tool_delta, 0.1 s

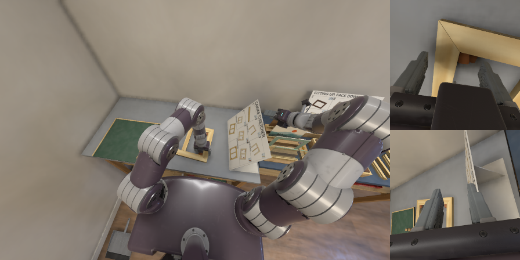R 399 532 456, -28 62 74, 86 50 -9, 40. L 56 837 379, 14 99 -5, -95 14 26, 84. Base. Camera 879, 0 83 56, 100 0 0

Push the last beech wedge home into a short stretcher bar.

R500500500 L500500503500500500500 B500500500
